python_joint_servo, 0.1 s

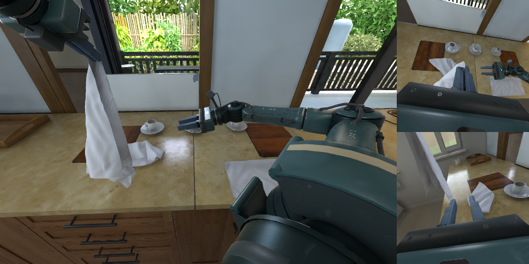R joints 107 98 -118 104 -17 35 -86, 472 -386 231, 71 65 -26, 67 -74 -1, 30. L joints 153 -17 -146 61 -162 -40 155, 531 -187 482, 45 -62 -64, -81 -59 1, 2. Torso joints 480. Head -47 34. Camera 90 -65 527, 56 -61 -55, -73 -68 0
right.servo_j([1.872, 1.709, -2.061, 1.816, -0.291, 0.608, -1.495])
right.gripper.move(0.030)
left.servo_j([2.668, -0.303, -2.551, 1.059, -2.827, -0.699, 2.698])
left.gripper.move(0.002)
torso.move(0.480)
head.move(-0.825, 0.587)

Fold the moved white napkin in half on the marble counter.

right.servo_j([1.881, 1.767, -2.087, 1.821, -0.250, 0.664, -1.569])
left.servo_j([2.662, -0.327, -2.551, 0.962, -2.850, -0.769, 2.753])
left.gripper.move(0.000)
torso.move(0.481)
